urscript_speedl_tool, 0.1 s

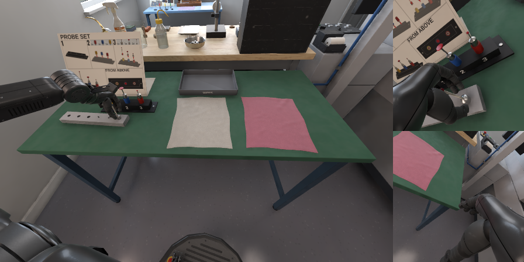R 481 281 107, 0 100 0, 29 0 96, 96, tips 15 -12 123, 21 106 124, 4 106 125, -13 107 122, -28 104 102. L -363 420 482, 1 100 0, 9 0 -100, 29, tips 15 -25 124, 23 -69 125, 6 -68 125, -10 -40 66, -22 -39 59. Base. Camera 1295, -3 75 66, 100 4 0

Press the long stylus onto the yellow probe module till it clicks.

speedl(in_tool([0.000, 0.000, 0.000, 0.00, 0.00, 0.00]), a=5) # right
rq_move(0) # right
set_thumb([0.000, 0.000, 0.000]) # right
set_index([0.000, 0.000, 0.000]) # right
set_middle([0.000, 0.000, 0.000]) # right
set_ring([0.000, 0.000, 0.000]) # right
set_little([0.000, 0.000, 0.000]) # right
speedl(in_tool([-0.009, 0.001, 0.027, 0.00, 0.00, 0.00]), a=5) # left
rq_move(177) # left
set_thumb([0.000, 0.000, 0.000]) # left
set_index([0.000, 0.000, 0.000]) # left
set_middle([0.000, 0.000, 0.000]) # left
set_ring([0.000, 0.000, 0.000]) # left
set_little([0.000, 0.000, 0.000]) # left
set_base([0.000, 0.000, 0.00])
